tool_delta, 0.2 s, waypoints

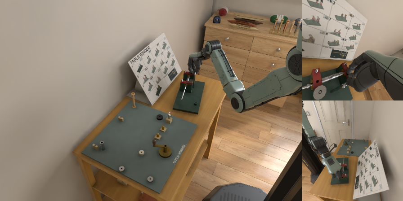R 255 864 1250, 0 100 1, -37 -1 93, 12, tips 21 39 148, 35 68 150, 8 72 149, -13 52 68. Base. Camera 976, -1 66 75, 100 2 0

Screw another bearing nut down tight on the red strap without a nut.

R501499499500500500499t500499500i501500500m501500500r500499500 B500500500
